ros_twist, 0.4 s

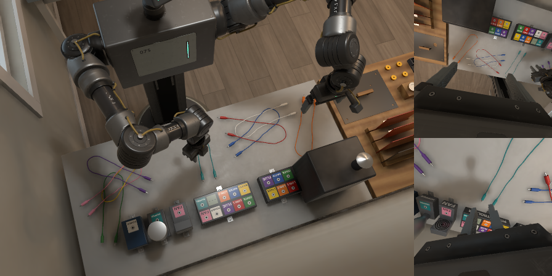R 412 20 169, 17 -3 -98, -52 84 -11, 26. L 464 418 506, 0 0 -100, 0 -100 0, 110. Base. Camera 779 -93 1489, -31 12 -94, 32 95 2

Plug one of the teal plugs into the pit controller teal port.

right_twist: {linear: {x: 0.034, y: 0.019, z: -0.216}, angular: {x: 0.36, y: -0.80, z: -1.21}}
right_gripper: {position: 0.026}
left_twist: {linear: {x: 0.000, y: 0.000, z: 0.000}, angular: {x: 0.00, y: 0.00, z: 0.00}}
left_gripper: {position: 0.110}
cmd_vel: {linear: {x: 0.000, y: 0.000}, angular: {z: 0.000}}
